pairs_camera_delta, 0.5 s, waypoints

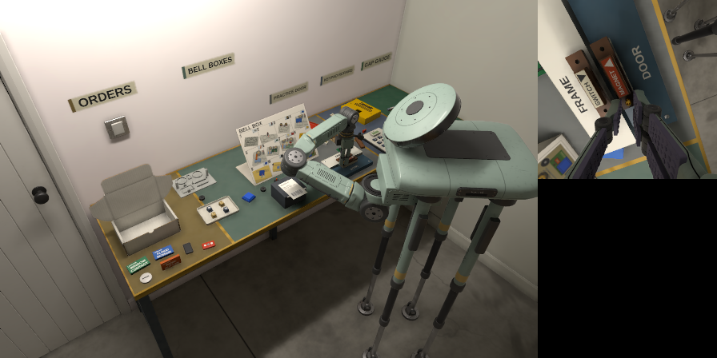R 357 -92 1871, 2 76 65, 17 64 -75, 15. Base. Camera 1221, -2 -76 -65

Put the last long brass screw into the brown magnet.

position x=-1 y=-19 z=-13 rotation rx=+0.6 ry=-0.2 rz=-0.2 | base forward=+0 left=+0 turn_left=+0.0
